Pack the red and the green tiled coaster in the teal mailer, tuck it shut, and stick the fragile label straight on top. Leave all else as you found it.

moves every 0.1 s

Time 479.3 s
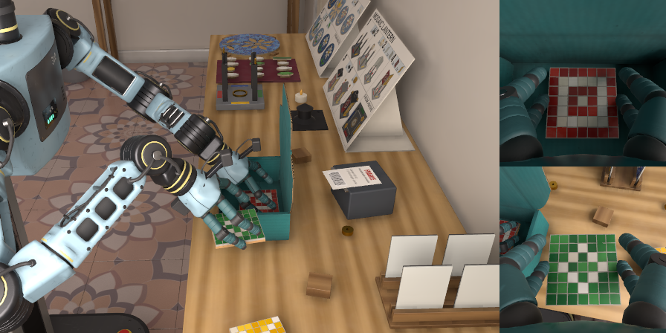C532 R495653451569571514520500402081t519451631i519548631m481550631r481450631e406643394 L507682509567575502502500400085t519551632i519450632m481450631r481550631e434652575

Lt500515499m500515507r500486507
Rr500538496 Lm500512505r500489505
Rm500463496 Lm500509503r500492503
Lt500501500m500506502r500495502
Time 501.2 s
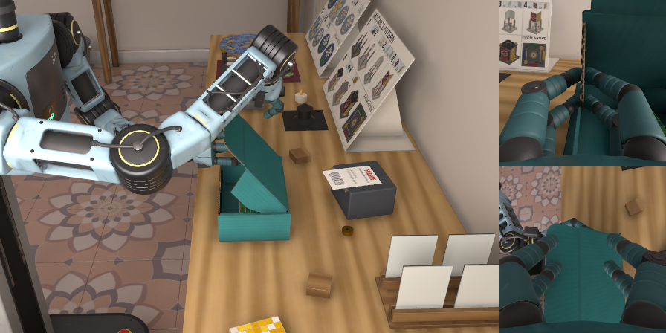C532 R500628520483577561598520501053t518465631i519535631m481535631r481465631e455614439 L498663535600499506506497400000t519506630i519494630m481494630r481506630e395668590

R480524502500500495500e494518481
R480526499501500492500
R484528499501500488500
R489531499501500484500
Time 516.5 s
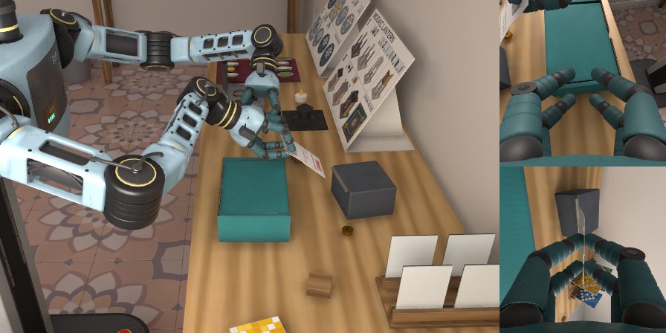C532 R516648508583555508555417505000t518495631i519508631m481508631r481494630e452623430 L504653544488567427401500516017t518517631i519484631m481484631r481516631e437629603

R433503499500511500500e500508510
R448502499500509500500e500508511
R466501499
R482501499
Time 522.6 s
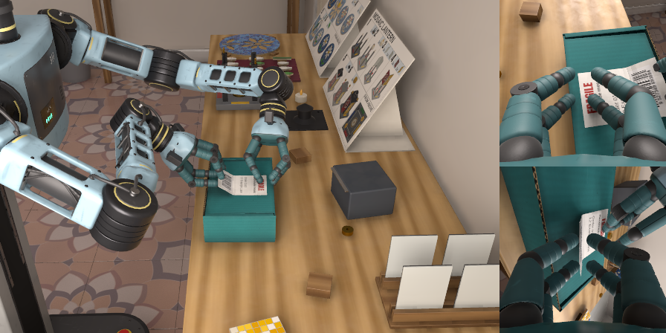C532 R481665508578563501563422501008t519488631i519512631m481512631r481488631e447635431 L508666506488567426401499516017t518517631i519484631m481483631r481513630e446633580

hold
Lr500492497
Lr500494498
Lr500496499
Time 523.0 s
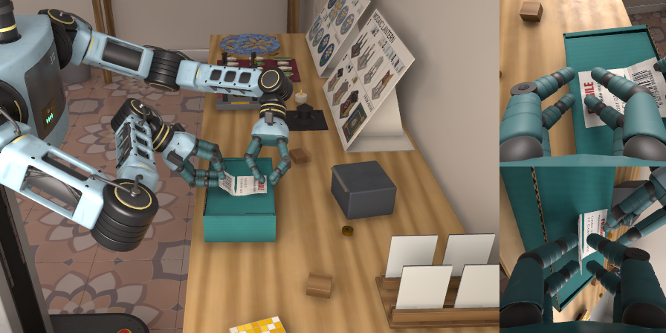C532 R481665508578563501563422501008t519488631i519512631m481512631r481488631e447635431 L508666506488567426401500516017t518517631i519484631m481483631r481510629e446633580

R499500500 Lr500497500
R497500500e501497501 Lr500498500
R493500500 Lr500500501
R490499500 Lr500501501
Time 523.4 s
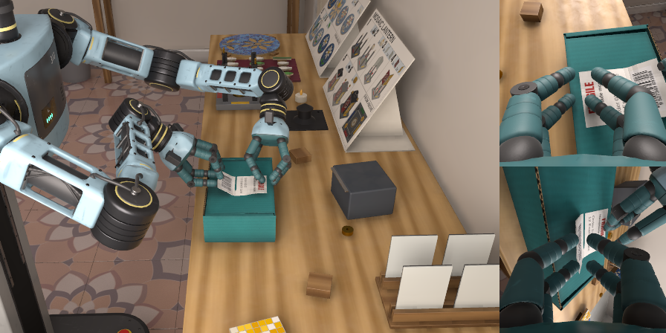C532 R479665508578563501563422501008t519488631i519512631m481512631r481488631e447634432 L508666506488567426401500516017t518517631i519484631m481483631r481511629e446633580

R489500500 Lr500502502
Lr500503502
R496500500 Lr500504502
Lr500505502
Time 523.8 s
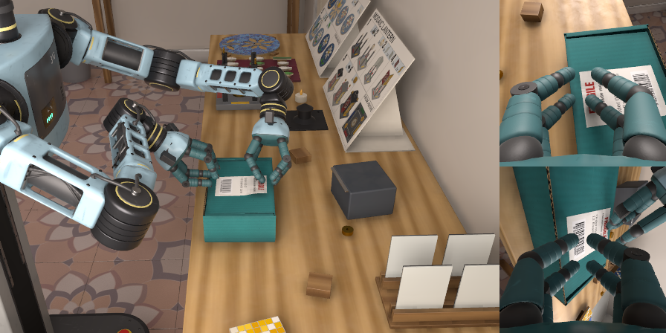C532 R477664508578563501563422501008t519488631i519512631m481512631r481488631e447635432 L508666506488567426401500515017t518517631i519484631m481483631r481511629e446633580

Lr500506503
Lr500507503
Lr500508503
Lr500509503
Lr500510503
R499500500 Lr500510504
Lr500511504
Lr500512504
Lr500513504
Lr500514504
hold
Lr500515504
R498495497t500488500i500512500m500512500r500487500 L499503501r500516504
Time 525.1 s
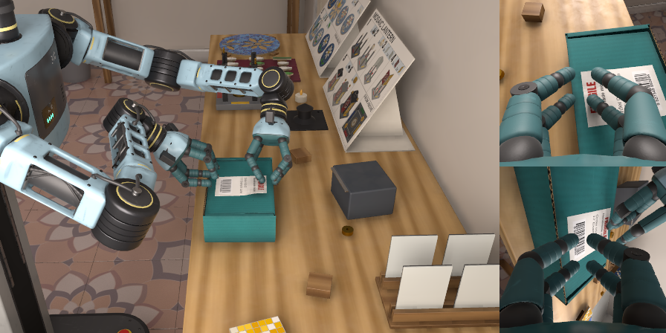C532 R477664508578563501563422501008t519488631i519512631m481512631r481488631e447635432 L509666506489567426401500515017t518517631i519484631m481483631r481513630e446633580

R495488491501500500500t500476500i500524500m500524500r500475500 L498498501
R499480481504502501500t500466500i500534499m500535500r500465500 L498493501r500517504
R510473468510505503500t500464500i500539499m500539500r500461500 L498488500r500515504
R522469457515508504500t500471500i500532500m500532500r500469500e486485448 L498486499r500506502e503493503
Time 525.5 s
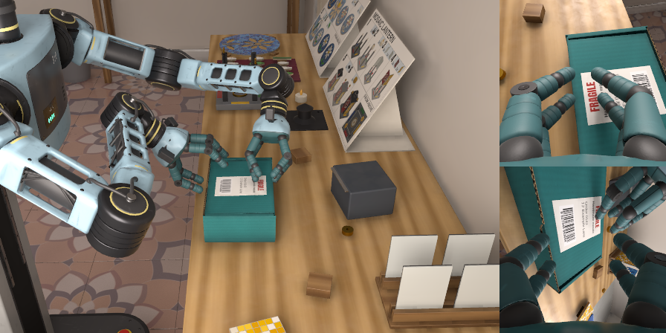C532 R478658501576565503565424494082t519450632i519548632m481548632r481451632e446634426 L509664506489567426401500515017t518517631i519484631m481483631r481528634e446633581

R530466449519510505500i500524499m500523499r500477499e479482440 Lr500493498
R532467449519510505500t500489499m500513499e475481442 L499495500r500488497
R531469452519509505500e472482449
R524475463514507503500
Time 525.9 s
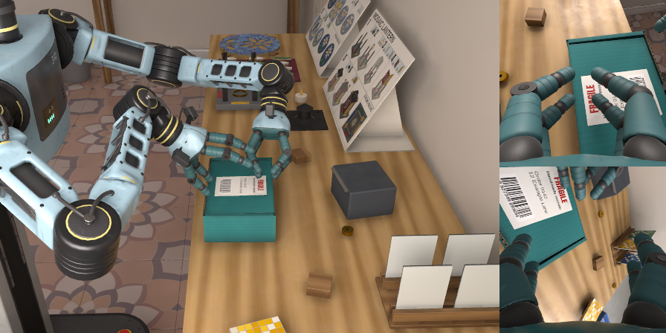C532 R488648485573568510567432471112t519435631i519566631m481566631r481434631e439628408 L509662506489567427401500515017t518517631i519484631m481483631r481519632e447631582

R514484478509505502500 Lr500497499
hold
hold
hold
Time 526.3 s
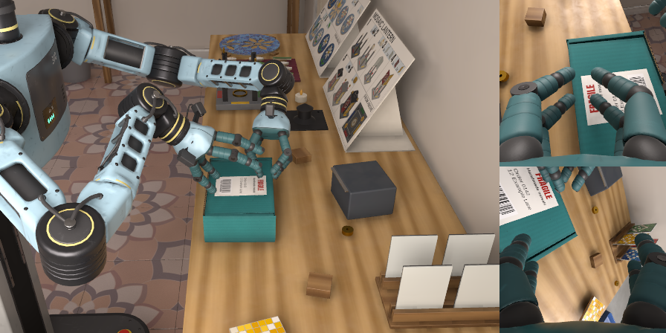C532 R491645481572568511567435465112t519434631i519566631m481566631r481434631e435625402 L509662506489567426401500515017t518517631i519484631m481483631r481517631e447631582

R499500500
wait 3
R498500500
L498499501
hold
hold
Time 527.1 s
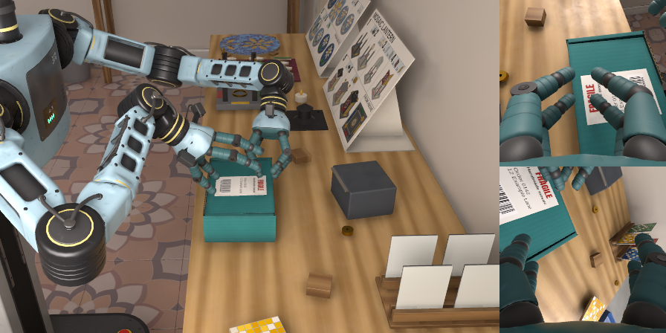C532 R491645481572568511567435465112t519434631i519566631m481566631r481434631e435626402 L508662506489567427401500515017t518517631i519484631m481483631r481517631e447631582

hold
R496495489 L490501499
R493490476 L482503498
R489484464 L476505497
R487481459 L475507497500499500500
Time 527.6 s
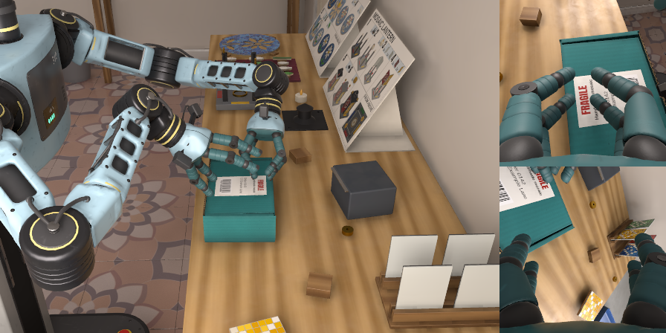C532 R489643474572568511567435465112t519434631i519566631m481566631r481434631e430623397 L504663506489567427401501515017t518517631i519484631m481483631r481517631e444634585

R488483463 L482510497
R491487471 L490512498
R495492483 L496510499
hold
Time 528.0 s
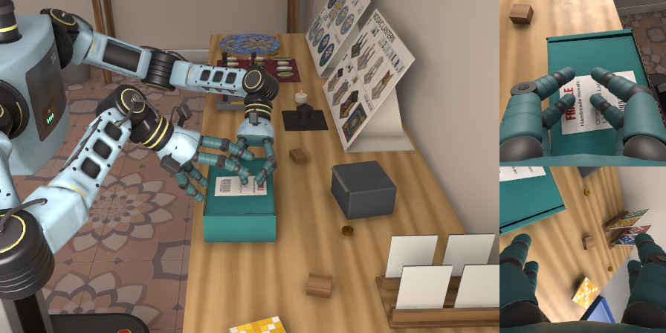C532 R486638464572568511567434465112t519434631i519566631m481566631r481434631e420617388 L500666505490567426401501514017t518517631i519484631m481483631r481517631e442637587

hold
L499502500
L497496500
L494490501m500500501
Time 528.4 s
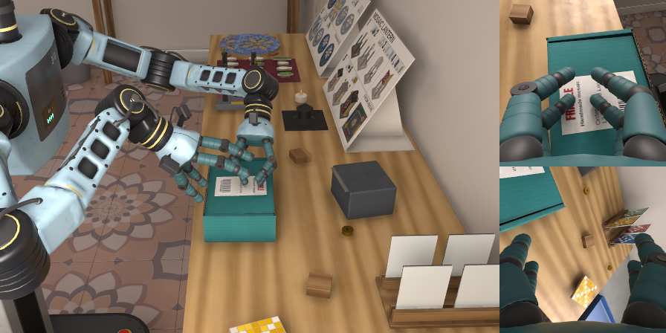C532 R486638463572568511567435465112t519434631i519566631m481566631r481434631e419617388 L500665505490567427401501514017t518517631i519484631m481483631r481517631e442637587

L484488502
L474489504
L466497503
L465504502
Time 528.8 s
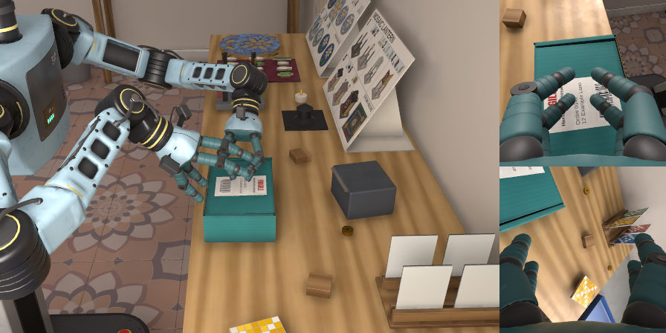C532 R486638463572568511567435465112t519434631i519566631m481566631r481434631e419617388 L492663506490567427401501514017t518517631i519484631m481483631r481517631e439638593

L473510500
L483513499
L491511498
L496508499
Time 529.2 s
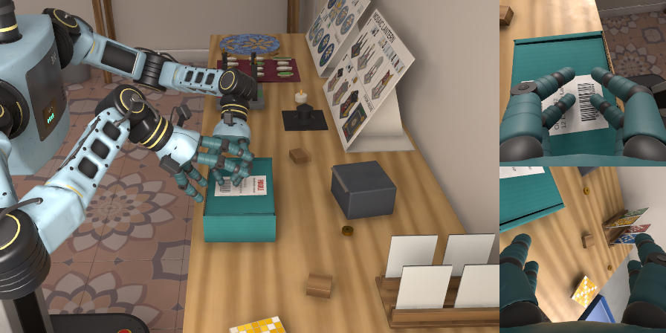C532 R486638463572568511567435465112t519434631i519566631m481566631r481434631e419617388 L487666505490567426401501514017t518517631i519484631m481483631r481517631e435641596

hold
L498504499
L498498499m500501500
L498489501t500506500i500493500m500495500r500506500
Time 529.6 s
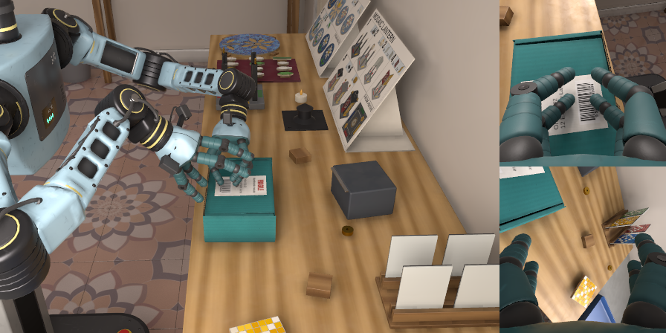C532 R486638463572568511567435465112t519434631i519566631m481566631r481434631e419617388 L486666505490567427401501514017t518517631i519484631m481482631r481517631e435641596

L497479510500498501500t500518500i500481500m500480499r500518500e500490511
L495470522499495500500t500529500i500471500m500469499r500529500
L491469540499492500500t500535500i500464500m500463500r500536500
L488471554499489500500t500532500i500466500m500467500r500535500
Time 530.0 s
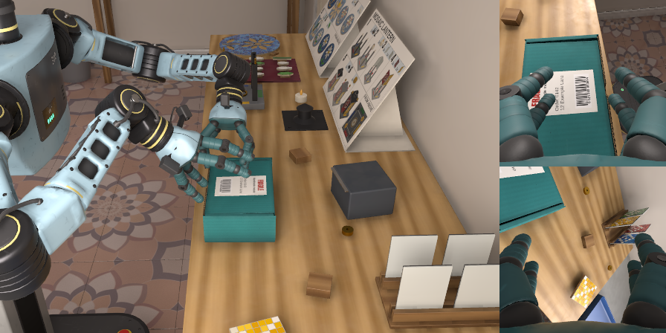C532 R486638463572568511567435465112t519434631i519566631m481566631r481434631e419617388 L485657513495567426400501508081t518550632i519453632m481451632r481547632e433637602

L487473563499487500500i500475499m500477499
L486474566500486500500t500511499m500488499
L486474566500486501500r500505499
L486475565500486501500m500498500
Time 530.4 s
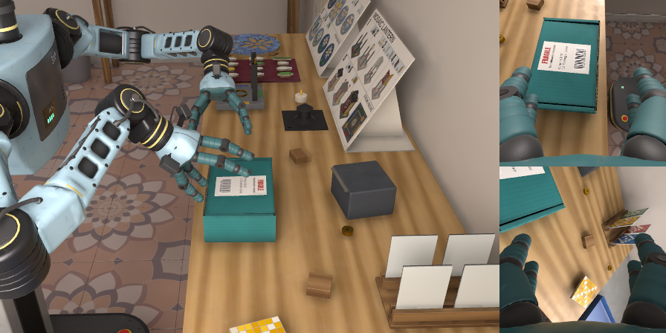C532 R486638463572568511567435465112t519434631i519566631m481566631r481434631e419617388 L482648535507566425400501491112t518566631i519434631m481434631r481566632e420631619

L488477559500487501500
L490481550500489500500
L493487532
L496493517
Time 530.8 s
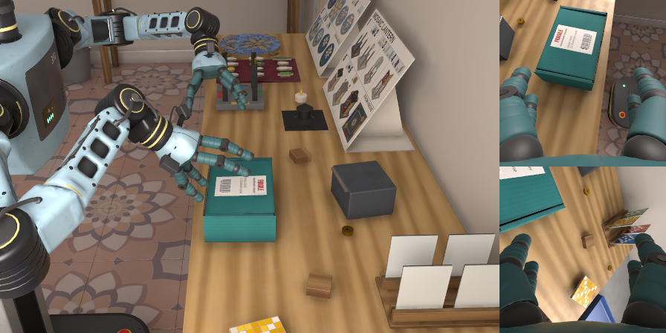C532 R486638464572568511567435465112t519434631i519566631m481566631r481434631e419617388 L479643550516566427402501480112t518566631i519434631m481434631r481566631e406622629

hold
hold
hold
hold
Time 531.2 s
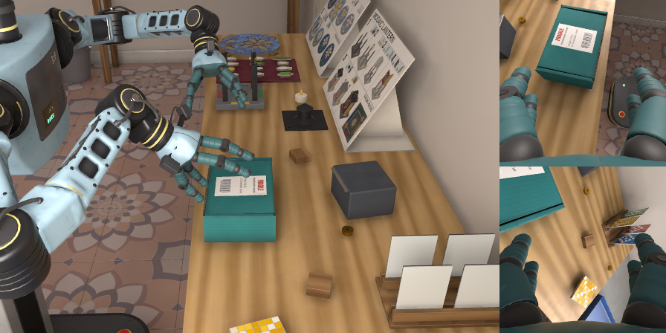C532 R486638463572568511567435465112t519434631i519566631m481566631r481434631e419617388 L479642551516566427402501480112t518566631i519434631m481434631r481566631e405621629

hold
hold
hold
hold
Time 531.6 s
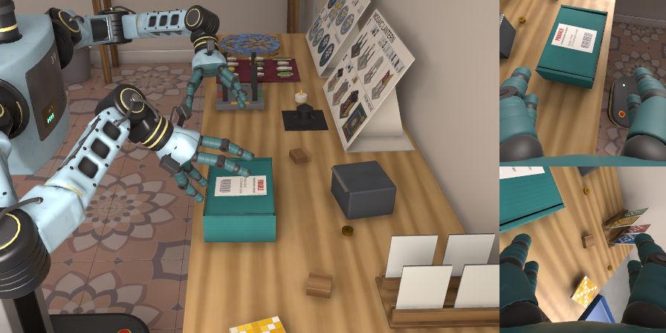C532 R486638463572568511567435465112t519434631i519566631m481566631r481434631e419617388 L479642551516566427402501480112t518566631i519434631m481434631r481566631e405621629

hold
hold
hold
hold
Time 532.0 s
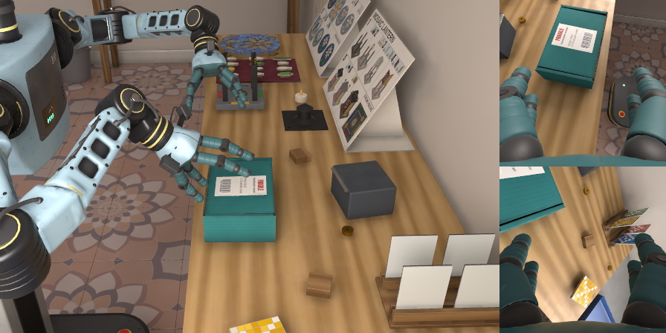C532 R486638463572568511567435465112t519434631i519566631m481566631r481434631e419617388 L479642551516566427402501480112t518566631i519434631m481434631r481566631e405621629

done
